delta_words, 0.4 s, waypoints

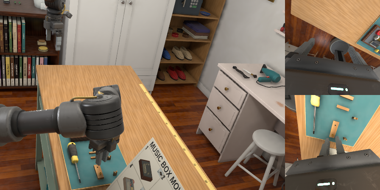R 6 820 856, 0 100 0, 64 0 77, 20. L -322 631 1412, 0 100 0, 59 0 -81, 110. Base. Camera 910, 10 51 86, 98 -20 0

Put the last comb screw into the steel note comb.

R right 4 down 54 near 5 ccw 5 L right 0 B500500500
